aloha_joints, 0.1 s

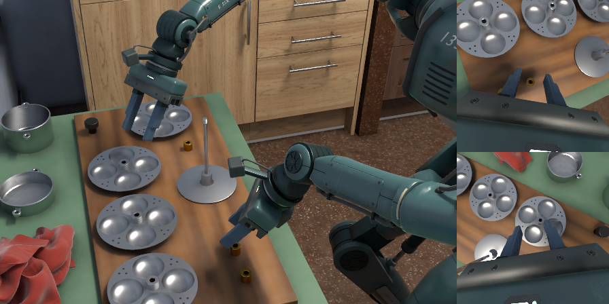R joints 105 15 -120 62 -63 42 -11, 667 -44 896, 41 36 -84, 75 -65 8, 44. L joints 103 58 -116 118 -119 48 52, 505 203 848, 54 -21 -82, -36 -93 0, 44. Torso joints 294. Base. Camera 581 986 1611, -7 -79 -60, -100 9 0
[1.798, 1.015, -2.018, 2.066, -2.078, 0.843, 0.904, 0.40, 1.833, 0.262, -2.091, 1.084, -1.101, 0.734, -0.196, 0.40, 0.294, 0.000, 0.000, 0.000]

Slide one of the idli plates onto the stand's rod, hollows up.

[1.793, 1.014, -2.016, 2.067, -2.092, 0.849, 0.938, 0.40, 1.776, 0.158, -2.155, 0.938, -1.115, 0.667, 0.059, 0.40, 0.293, 0.000, 0.000, 0.000]
